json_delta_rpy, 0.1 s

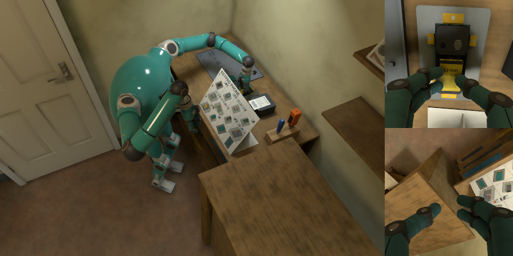R 391 -256 1236, 26 2 -97, -23 97 -4, 22, tips 0 -20 145, 12 19 146, -12 19 147. L 476 372 872, -3 -2 -100, 73 -68 -1, 16, tips 0 17 146, 12 -16 147, -12 -16 147. Base. Camera 669 -943 2275, -23 53 -82, 93 35 -3

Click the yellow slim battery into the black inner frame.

{"right": {"grip": 0.18}, "left": {"position": {"x": 0.1, "y": 0.1, "z": -1.0}, "rotation": {"roll": 0.4, "pitch": -0.3, "yaw": 0.5}, "grip": 0.01}}
